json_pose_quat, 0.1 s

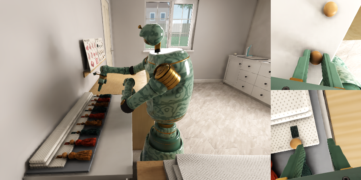R 578 -365 860, 34 0 -94, -1 -100 0, 43. L 297 -212 798, 8 -33 -94, -97 -25 1, 23. Base. Camera 272 896 1350, -3 -93 -37, -100 4 -1
{"right": {"position": [0.578, -0.365, 0.860], "rotation": [0.001, 0.985, -0.003, 0.171], "gripper": 0.043}, "left": {"position": [0.297, -0.212, 0.798], "rotation": [0.107, 0.779, -0.603, 0.133], "gripper": 0.023}, "base": [0.000, 0.000, 0.000]}

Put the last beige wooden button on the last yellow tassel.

{"right": {"position": [0.574, -0.363, 0.860], "rotation": [0.004, 0.985, -0.018, 0.172]}, "left": {"position": [0.298, -0.211, 0.818], "rotation": [0.107, 0.780, -0.602, 0.134], "gripper": 0.000}}
